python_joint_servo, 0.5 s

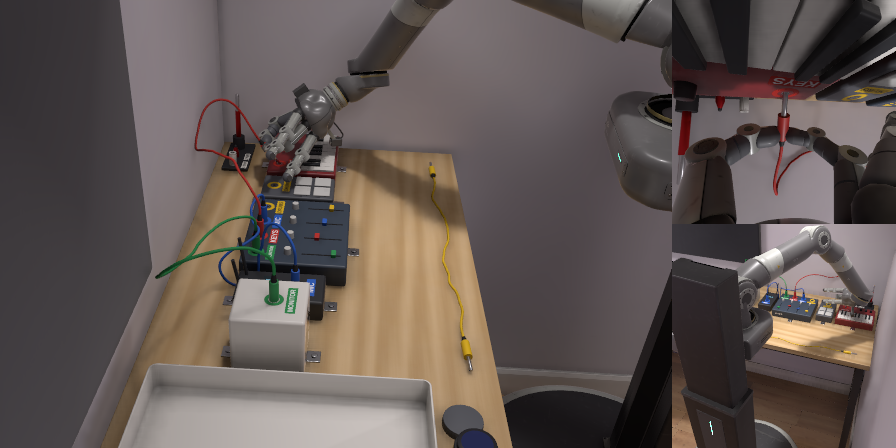R joints 19 72 -17 74 -56 -66 -20, 815 -204 880, 73 41 -54, -43 90 10, 5, tips 0 -17 157, 30 126 155, 0 12 159, -30 126 155. Torso joints 849. Base. Camera 436 1127 1564, 13 -83 -54, -98 -18 4
arm.servo_j([0.333, 1.256, -0.300, 1.298, -0.983, -1.158, -0.345])
arm.gripper.move(0.005)
arm.move_thumb(0.000, -0.017, 0.157)
arm.move_index(0.030, 0.126, 0.155)
arm.move_middle(0.000, 0.012, 0.159)
arm.move_ring(-0.030, 0.126, 0.155)
torso.move(0.849)
base.move(0.000, 0.000, 0.000)

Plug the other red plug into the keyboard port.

arm.servo_j([0.269, 1.205, -0.387, 1.334, -1.110, -1.103, -0.244])
arm.gripper.move(0.000)
arm.move_thumb(0.000, 0.004, 0.143)
arm.move_index(0.030, 0.127, 0.156)
arm.move_middle(0.000, -0.021, 0.135)
arm.move_ring(-0.030, 0.127, 0.155)
